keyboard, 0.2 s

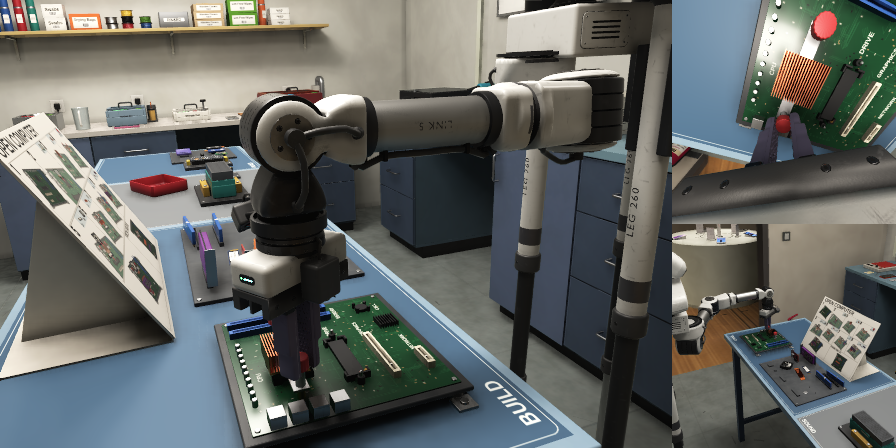R -49 279 445, 0 100 0, 62 0 79, 17. Base. Camera 335, -1 30 95, 100 5 0

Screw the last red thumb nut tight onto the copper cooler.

> d1 e25 x17
